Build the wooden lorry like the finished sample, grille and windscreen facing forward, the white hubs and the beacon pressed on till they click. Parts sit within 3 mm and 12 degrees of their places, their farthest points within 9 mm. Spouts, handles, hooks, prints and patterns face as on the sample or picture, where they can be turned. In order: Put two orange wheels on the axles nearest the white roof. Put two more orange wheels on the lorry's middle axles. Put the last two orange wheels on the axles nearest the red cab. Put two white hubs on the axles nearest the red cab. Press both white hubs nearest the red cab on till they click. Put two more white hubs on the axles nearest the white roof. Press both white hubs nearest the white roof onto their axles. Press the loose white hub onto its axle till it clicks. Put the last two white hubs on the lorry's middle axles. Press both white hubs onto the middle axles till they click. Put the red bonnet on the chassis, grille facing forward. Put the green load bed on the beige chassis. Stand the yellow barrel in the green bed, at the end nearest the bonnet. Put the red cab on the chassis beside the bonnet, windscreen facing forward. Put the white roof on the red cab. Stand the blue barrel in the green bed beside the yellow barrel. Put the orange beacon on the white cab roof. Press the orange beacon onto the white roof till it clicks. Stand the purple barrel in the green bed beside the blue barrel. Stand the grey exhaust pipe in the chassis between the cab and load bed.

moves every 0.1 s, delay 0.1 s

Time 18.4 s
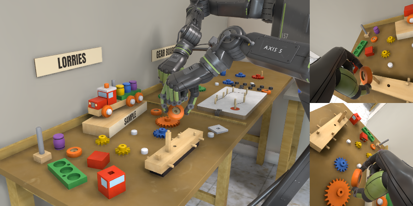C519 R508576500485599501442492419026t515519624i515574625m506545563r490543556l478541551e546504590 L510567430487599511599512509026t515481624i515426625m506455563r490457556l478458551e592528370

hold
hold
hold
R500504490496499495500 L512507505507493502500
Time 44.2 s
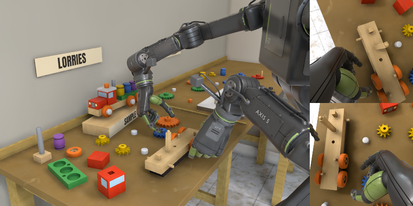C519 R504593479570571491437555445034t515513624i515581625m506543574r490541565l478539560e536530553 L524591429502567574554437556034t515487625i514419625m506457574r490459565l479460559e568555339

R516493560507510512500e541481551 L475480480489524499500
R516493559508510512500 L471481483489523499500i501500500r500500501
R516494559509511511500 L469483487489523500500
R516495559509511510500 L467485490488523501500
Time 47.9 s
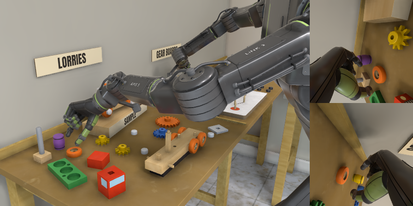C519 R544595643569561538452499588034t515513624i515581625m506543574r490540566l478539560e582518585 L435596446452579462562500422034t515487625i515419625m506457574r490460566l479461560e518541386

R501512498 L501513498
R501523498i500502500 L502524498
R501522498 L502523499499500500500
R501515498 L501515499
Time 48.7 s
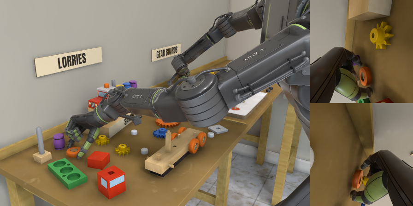C519 R544605643569561538452499588038t515510624i515583625m506543574r490540566l478539560e577524582 L435606446452579461562499421038t515490625i515417625m506457574r490460566l479461560e520546389

hold
hold
R501498499
R501497499
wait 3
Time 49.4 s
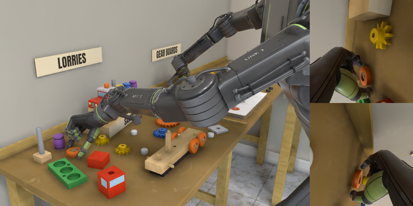C519 R544605643569561538452499588038t515510624i515583625m506543574r490540566l478539560e577523583 L435606446452579461562499422038t515490625i515417625m506457574r490460566l479461560e520546389

Rt500506500i500495500 Lt500495500i499505500
hold
Ri500495500 Li500505500
Rt500504500i500495500 Lt500496500i500505500
Rt500503500i500495500 Li500505500
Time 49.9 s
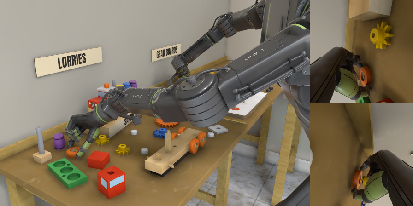C519 R544605643569561538452499588029t515516624i515577625m506543574r490540566l478539560e577523583 L435606446452579461562499422029t515484625i515423625m506457574r490460566l479461560e520546389

Rt500503500i500495500 Lt500496500i500505500
Rt500499500i500499500 Lt500496500i500502500
Rt501504499i501496499r500500499l501500499 Li501504499r500500499
Rt501509499i501491499m500500497r500500497l501500497 Lt501493499i501508499m500499498r500500497l500499498
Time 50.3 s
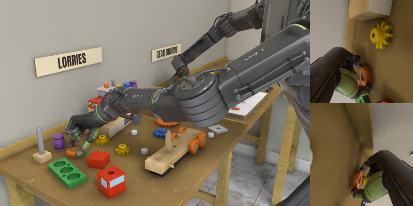C519 R544605643569561538452499588027t515517624i515575625m506543574r490540566l479539559e577523583 L435606446452579461562499422026t515482625i515425625m506457574r490460566l479461560e520546389

Rt501512498i501489498 Lt501489498i501512498m500500497l501500497
R501493499m500500497r500500497l501500497 L501496499m500500497r500500497l501500497
R501485498t500512498i501489498m500500497r500500497l501501497 L501491499t500488498i501513498m500500497r500500497l501500497
R499480488499497502500m500500497 L501485497501498500500m500500497r500500497
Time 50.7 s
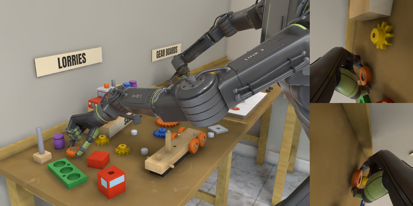C519 R544602643569561538452499588025t515519624i515574625m506543570r490540562l479539555e579522583 L435605446452579461562499422025t515482624i515427625m506457570r490460562l479461556e520545388

R493480469497491506500m500500497r500500497l500500498 L501482493503496498500m500500497r500500497l500500498
R489482453495487509500m500500497r500501497l500500498 L501481486505492495500t501488498m500500497r500500497l500500498
R487486444493485509500 L502479479507488493500
R485489441492484509500m500500497r500501498l500501498 L505478476509486492500m500500497r500499498l500499498e499489483
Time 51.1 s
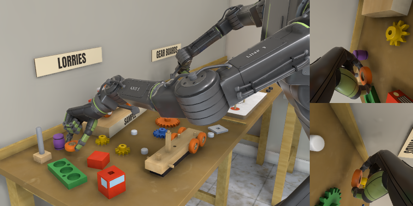C519 R539596625554571545437499578025t515519624i515574625m506543566r490541558l479540553e590514586 L436597440462584462571500429025t515482624i515427626m506457566r491460559l479461553e519542383

R485492440491484510500 L508479474510485492500e501490479
R485493440491484510500 L512481473510485493500
R485494441490484508500m500501498r500501499l500501499 L515482473511485493500t500488498m500499498r499499499l500499499
R485494441489483507500 L518483474511485493500
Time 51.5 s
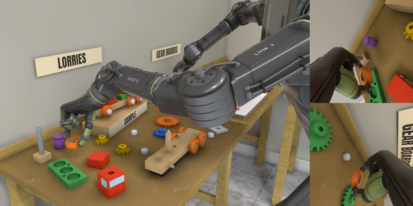C519 R531593600532583545420498560025t515519624i515574625m506544564r490541557l478541551e596511587 L441589429479593469585502447025t515481624i515427626m506456564r490459557l479459552e521539373

R485495441489483507500 L519485475511484494500
R485496441489484507500m500501500r499501499l500501500 L521486476512484495500m500499500r500499499l500499499
R485496442489484506500 L523488476512485496500
R485495442488483505500 L525490477512485496500
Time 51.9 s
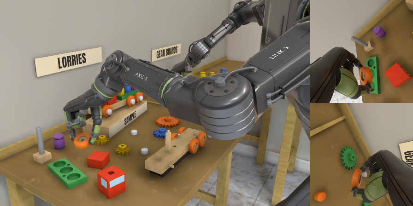C519 R523592574513592537408498538026t515519624i515574625m506545563r490542556l478542551e595511587 L451583420492598483595502469026t515481624i515427626m506455563r490458556l478458551e527540361

R485496442488483505500 L526490478513485497500
R484497442487484504500 L527491479513485498500e521500472
R484497443487484503500e481506498 L528493479513485499500e523499472
R484497444487483502500 L529495480513485499500
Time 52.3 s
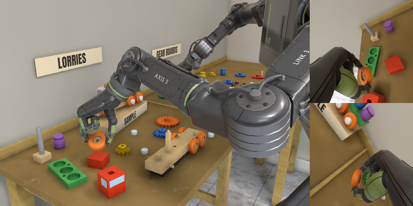C519 R516591548500598520401497515026t515519624i515574625m506545563r489542556l478542551e589514586 L463580411496600502600504492026t515481624i515427626m506455563r490458556l478458551e537541348

R484497443487483502500 L531496481513485500500
R484498443487483501500 L532497483513485501500
R483498444487483500500 L532498484513485502500
R483498444487483500500 L533499485513485502500
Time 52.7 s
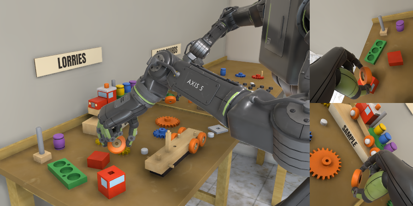C519 R508591522497600500401497489026t515519624i515574625m506545563r489542556l478542551e577519583 L476579405492597521599505516026t515481624i515427626m506455563r490458556l478458551e551540337

R483498444487483499500e464508487 L533501486512485503500
R482498444488484498500 L534503488512484504500
R482499444488484497500 L535504490512484505500
R483500444488483496500 L535506493512485506500
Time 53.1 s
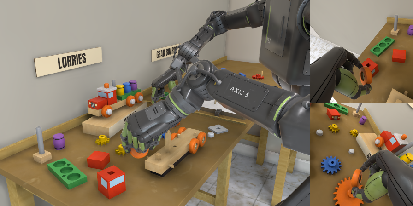C519 R500591496502598482406496465026t515519624i515574625m506545563r489542556l478542551e561523576 L491580400479591535592506540026t515481624i515427626m506455563r490458556l478458551e566537328

R483501444488483496500 L535508496512485506500e525492490
R482501444488483495500 L535511499511485507500e521499495
R482501446489484494500 L533513503510486507500
R481502447490484494500e465515460 L530516508510486508500
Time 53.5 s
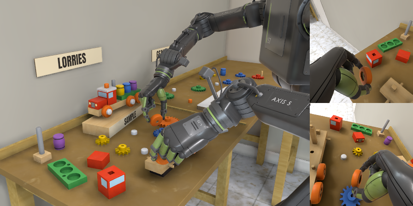C519 R493591471517593467418495443026t515519624i515574625m506545563r489542556l478542551e541523562 L505584400462582543580506560026t515481624i515427626m506455563r490458556l478458551e576537326

R482503445490484494500e474534455 L527519513510485509500
R484504443490484493500 L522521517509485510500
R484504444491483492500 L516521521508485510500
R486508448492484492500 L510522522506487509500
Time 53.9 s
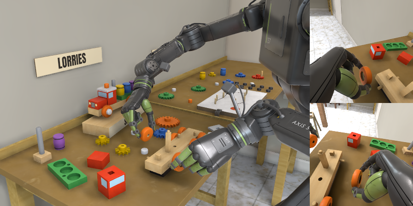C519 R485593445537585462435495425026t515519624i515574625m506545563r489542556l478542551e530538538 L514593407441569543563506577026t515481624i515427626m506455563r490458556l478458551e586556336

R492516456493488494500 L503522519504490507500
R498519469495492496500 L500518514503494505500
R500511486 L500508507
R500502498500499500500
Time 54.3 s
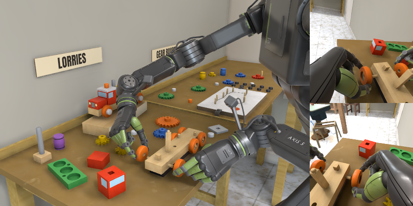C519 R484599431549578461445493417026t515519624i515574625m506545563r489542556l478542551e528545519 L514600412432562539555507583026t515481624i515427626m506455563r490458556l478458551e590566346

R501499503500500501500
L500499501
hold
hold
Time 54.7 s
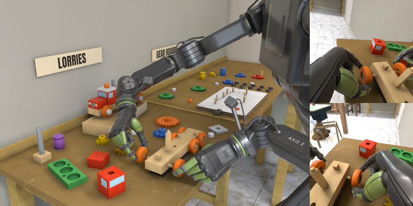C519 R484599431548579461445493417026t515519624i515574625m506545563r489542556l478542551e528545517 L513600412432562539555507583026t515481624i515427626m506455563r490458556l478458551e590566346

hold
R501499501 L502499501
R501499502
Rt502511499r500501500
hold
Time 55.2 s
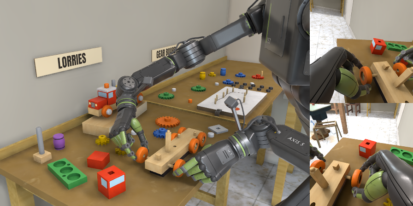C519 R484600432548579461445493417026t515519624i515574625m506545563r490543556l478542551e528545518 L514600412432562539555507583026t515481624i515427626m506455563r490458556l478458551e590566346

hold
R504501499 L499501503500500501500
R506502498 L497502505501500502500
R506501498 L497501504
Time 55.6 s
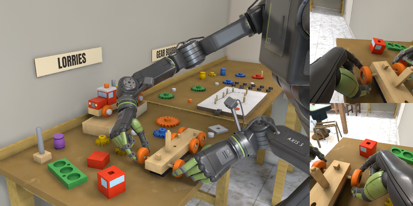C519 R485600431548579461445493417026t516519624i515574625m506545563r490543556l478542551e529546518 L513601413431561540555507583026t515481624i515427626m506455563r490458556l478458551e590567347

R504499499 L498499502
R504499499 L498499502
L498499502
R503499500 L498499503
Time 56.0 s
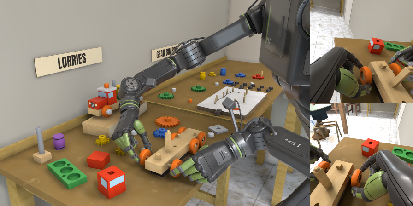C519 R486601430548579461445493417026t516519624i515574625m506545563r490543556l478542551e529546518 L512601414431560540555507583026t515481624i515427626m506455563r490458556l478458551e590568348

R504499499 L498499503
hold
R501499500501500501500t500511498
R501498501
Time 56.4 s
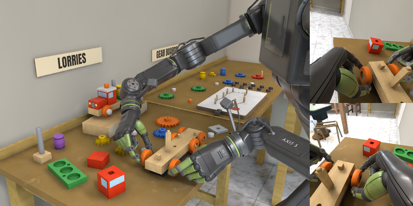C519 R487601430548579462445493417026t516519624i515573625m506545563r490543556l478542551e529546519 L511601415431560540555507583026t515481624i515427626m506455563r490458556l478458551e589568349

R501498501
R501499501
R504499498 L498499503
R508499496e499498502 L494499505
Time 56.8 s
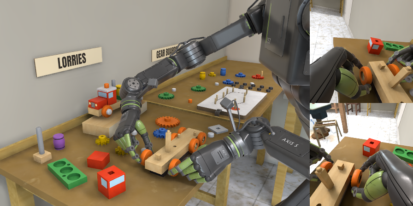C519 R488601429548579462445493417026t515519624i515573625m506545563r490543556l478542551e529546519 L510601415431560540555507583026t515481624i515427626m506455563r490458556l478458551e589569349

R507499497 L495498505
R504498499 L497498503
L499499502
R502499500
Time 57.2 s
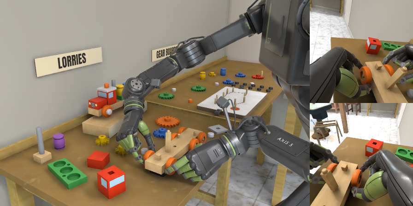C519 R489600428548579462445493417026t515519624i515574625m506545563r490543556l478542551e529546520 L508601416431560540555507583026t515481624i515427626m506455563r490458556l478458551e588570351

hold
hold
hold
Rt500511498 Lt500489498r500499499
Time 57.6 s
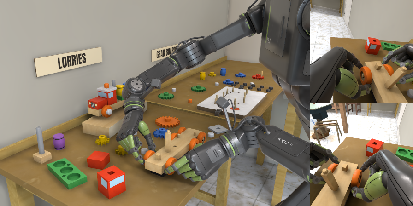C519 R489601428548579462445493417026t515519624i515574625m506545563r490543556l478542551e529546520 L508601416431560540555507583026t515481624i515427626m506455563r490458556l478458551e588570351

Rt500505499i501495499 Lt500495499i501506499
Rt500499500i500501500 Lt500501500i500499500r500501500
Rt500498500i500502500 Lt500502500i500497500r500501501
Rt501496500i500504500 Lt500504500i500496500
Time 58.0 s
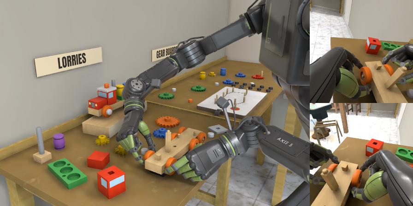C519 R489601428548579462445493417028t515517624i515575625m506545563r490543556l478542551e529546520 L508601416431560540555507583028t515483624i515425626m506455563r490458556l478458551e588570351

Rt500495500i500506500m500499503r500499502l500499502 Lt500506500i500493500m500501503r500501502l500501502
Rm500500506r500497504l500499503 Lt500504500i500495500m500500506r500501506l500501503
Rt500498500m500500506r500498507l501498505 Lt500501500m500500506l501502506
Rm500500506l501499503 Lm500500506l500501504
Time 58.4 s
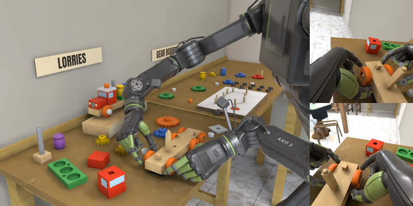C519 R490600428548579462445493417035t515513624i515581625m506545568r490541560l478541554e529546520 L508601416431560540555507583036t514488624i515419626m506455568r490459561l478459554e588570351

R499495503m500499505r500500504l501498504 L503497499m500501505r500500502l500500503
R495489506m500499504 L507494497m500501504r500500502l500500502e500495494
R492482515501502502500r500500502l501499503 L508489496r500500502e499493491
R491478526503506504500r500500502 L507485495499502499500r500500502
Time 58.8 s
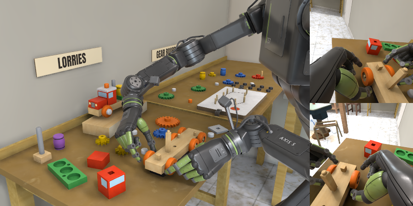C519 R487596431546580462444493417035t515513624i515581625m506544574r490540565l479539558e528543523 L510599415431560540555507583035t514487624i515419626m506456574r490459564l478460558e588568348

R494480540506509507500m500500501l500500501 L498480496496505495500m500500501r500500502l500500501
R499484550508511509500 L484474499493508491500
R502487555509512510500e512467554 L473471503492511489500
R503490555510512510500e514464548 L469471506491513488500l501501501
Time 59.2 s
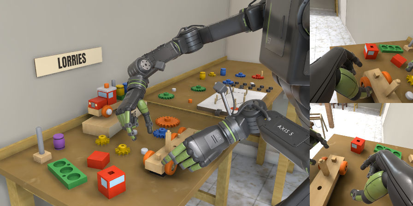C519 R485590451529589466432494427035t515513624i515581625m506544574r490540566l478539559e531531545 L505589414444571542565507576035t514487624i515419626m506456574r490459566l478460559e579564344

R505491555510512509500e518467543 L468473508489513488500
R506492554510512508500 L468475511489513489500
R506493554511513507500 L468478514489513489500
R506493554512513507500 L467481516488513490500
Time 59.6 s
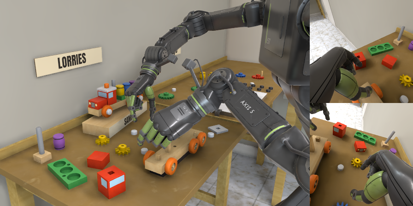C519 R486587476511597477420495440035t515513624i515581625m506544574r490540566l478539559e541520562 L491579418465586537579506561035t514487624i515419626m506456574r490459566l479461560e559561349

R506495555512512507500 L467484519487513491500e452489526
R505495554512512507500 L468488523487512491500e453487529
R505495554513512506500 L478497525487512492500
R505496554513512505500 L493510524486513493500
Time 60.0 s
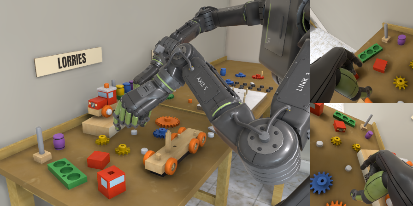C519 R487585501498600494411495455035t515512624i515581625m506544574r490540566l478539559e554517574 L478576427484596524590504544035t514487624i515419626m506456574r490459566l479461560e539556360

R505496552513512505500 L509519517486513494500
R505496550513512504500 L521521509487512496500
R504497536510508503500e514495507 L520515502491508497500
R502498514505503501500e503495502 L510506499
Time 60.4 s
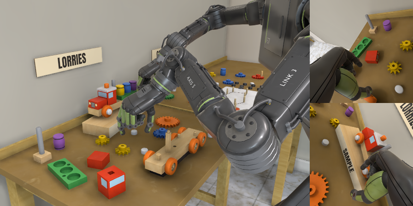C519 R489584523492599512405496470035t515512624i515581625m506544574r490540566l478539559e564515580 L484584432494600508596504527035t514487624i515419626m506456574r490459566l479461560e537557365

R500499501
L500500499500500500500
hold
hold
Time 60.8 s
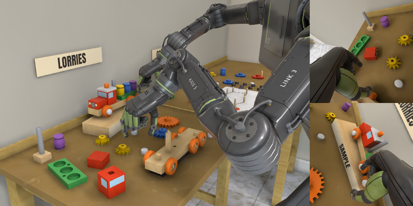C519 R488584523492599513405497470035t515512624i515581625m506544574r490540566l478539559e564514579 L484585432494600507596504526035t514487624i515419626m506456574r490459566l479461560e537557365

hold
hold
R501499498 L501499498
hold
hold
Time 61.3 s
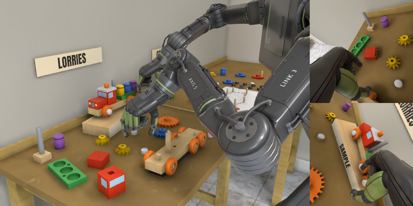C519 R488584523492599513405497470035t515512624i515581625m506544574r490540566l478539559e564514579 L485584431494600507596504526035t514487624i515419626m506456574r490459566l479461560e537557365

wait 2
Lt500503501i500496501
Lt500511501i500488501
Lt501519500i501481499
Lt501520498i501481497
